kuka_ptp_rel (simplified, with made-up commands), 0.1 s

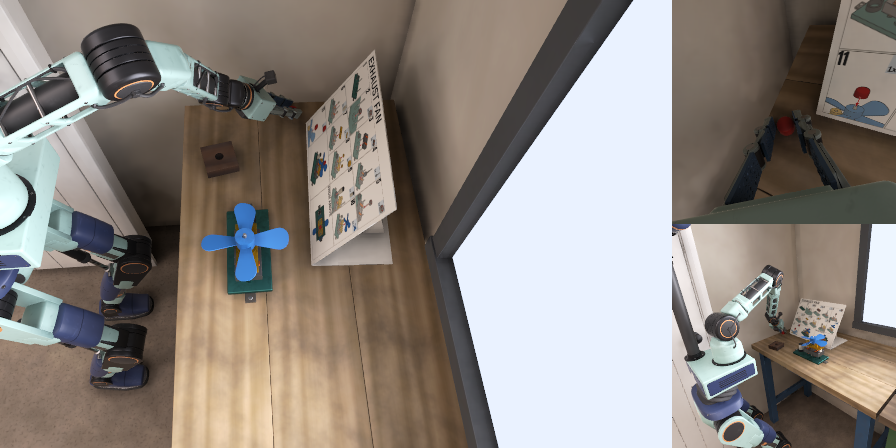R joints -6 59 33 101 29 -28 128, 626 360 27, 63 38 -68, 52 -86 0, 31. Torso joints 355. Base. Camera 568 -545 1058, 12 46 -88, 99 -11 8

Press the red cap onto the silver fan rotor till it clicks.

GRIP(12.9)
